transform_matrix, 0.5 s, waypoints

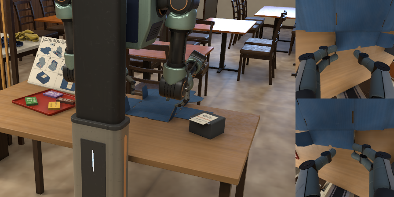R 378 -123 93, -5 42 -91, -4 -91 -41, 35, tips 0 -29 145, 12 25 143, -12 23 145. L 380 121 94, -5 -42 -91, 2 -91 42, 36, tips 0 29 146, 12 -24 144, -12 -23 145. Base. Camera -1281 -653 715, 88 35 -33, 38 -92 3
right matrix: 0.998 -0.042 -0.046 0.378 -0.019 -0.910 0.415 -0.123 -0.059 -0.414 -0.909 0.093; gripper: 0.035; thumb: 0.000 -0.029 0.145; index: 0.012 0.025 0.143; middle: -0.012 0.023 0.145
left matrix: 0.998 0.020 -0.054 0.380 -0.004 -0.908 -0.420 0.121 -0.058 0.419 -0.906 0.094; gripper: 0.036; thumb: 0.000 0.029 0.146; index: 0.012 -0.024 0.144; middle: -0.012 -0.023 0.145
base: 0.000 0.000 0.000

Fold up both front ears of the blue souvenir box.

right matrix: 0.997 -0.061 -0.050 0.380 -0.012 -0.751 0.660 -0.060 -0.078 -0.657 -0.750 0.060; gripper: 0.038; index: 0.012 0.023 0.147; middle: -0.012 0.030 0.147
left matrix: 0.998 0.034 -0.057 0.381 -0.012 -0.752 -0.659 0.057 -0.066 0.659 -0.750 0.061; gripper: 0.039; index: 0.012 -0.023 0.147; middle: -0.012 -0.031 0.147
